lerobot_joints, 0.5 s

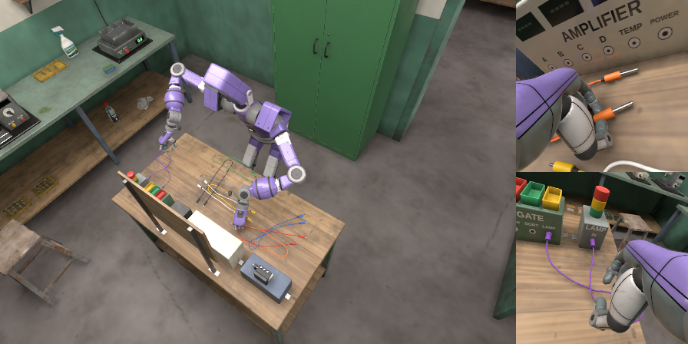R joints 47 102 -40 133 46 -45 90, 421 -351 943, 10 22 -97, 91 -42 0, 13, tips 17 27 106, 17 67 108, 7 44 75, -10 40 66. L joints 74 58 -70 107 28 -66 86, 535 265 815, 5 -11 -99, -90 -43 0, 0, tips 18 -35 104, 19 -57 106, 6 -43 71, -10 -41 63. Torso joints 424. Base. Camera 1027 937 2427, -43 -40 -81, -60 80 -8
{"right_j1.pos": 46.8, "right_j2.pos": 102.1, "right_j3.pos": -40.3, "right_j4.pos": 132.7, "right_j5.pos": 46.0, "right_j6.pos": -44.6, "right_j7.pos": 89.8, "right_grip.pos": 14, "right_thumb_x.pos": 17.1, "right_thumb_y.pos": 27.3, "right_thumb_z.pos": 106.2, "right_index_x.pos": 17.3, "right_index_y.pos": 66.9, "right_index_z.pos": 108.0, "right_middle_x.pos": 6.6, "right_middle_y.pos": 43.8, "right_middle_z.pos": 74.5, "right_ring_x.pos": -10.0, "right_ring_y.pos": 40.2, "right_ring_z.pos": 66.1, "left_j1.pos": 74.2, "left_j2.pos": 58.0, "left_j3.pos": -69.9, "left_j4.pos": 106.6, "left_j5.pos": 28.0, "left_j6.pos": -66.2, "left_j7.pos": 86.0, "left_grip.pos": 0, "left_thumb_x.pos": 17.7, "left_thumb_y.pos": -35.1, "left_thumb_z.pos": 104.5, "left_index_x.pos": 18.9, "left_index_y.pos": -57.2, "left_index_z.pos": 106.1, "left_middle_x.pos": 6.1, "left_middle_y.pos": -43.2, "left_middle_z.pos": 70.7, "left_ring_x.pos": -9.7, "left_ring_y.pos": -40.7, "left_ring_z.pos": 62.8, "t1.pos": 424.0, "forward.pos": 0.0, "left.pos": 0.0, "turn_left.pos": 0.0}

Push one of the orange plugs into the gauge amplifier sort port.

{"right_j1.pos": 46.8, "right_j2.pos": 102.1, "right_j3.pos": -40.3, "right_j4.pos": 132.6, "right_j5.pos": 46.0, "right_j6.pos": -44.7, "right_j7.pos": 89.7, "right_grip.pos": 14, "right_thumb_x.pos": 17.2, "right_thumb_y.pos": 27.3, "right_thumb_z.pos": 106.2, "right_index_x.pos": 17.0, "right_index_y.pos": 66.7, "right_index_z.pos": 107.6, "right_middle_x.pos": 6.6, "right_middle_y.pos": 43.9, "right_middle_z.pos": 74.6, "right_ring_x.pos": -10.0, "right_ring_y.pos": 40.2, "right_ring_z.pos": 66.2, "left_j1.pos": 78.0, "left_j2.pos": 61.6, "left_j3.pos": -66.3, "left_j4.pos": 112.3, "left_j5.pos": 34.4, "left_j6.pos": -71.5, "left_j7.pos": 82.7, "left_grip.pos": 0, "left_thumb_x.pos": 20.3, "left_thumb_y.pos": -53.1, "left_thumb_z.pos": 94.9, "left_index_x.pos": 22.2, "left_index_y.pos": -40.2, "left_index_z.pos": 96.2, "left_middle_x.pos": 6.1, "left_middle_y.pos": -43.2, "left_middle_z.pos": 65.3, "left_ring_x.pos": -9.7, "left_ring_y.pos": -41.2, "left_ring_z.pos": 57.6, "t1.pos": 424.0, "forward.pos": 0.2, "left.pos": -0.1, "turn_left.pos": 0.0}
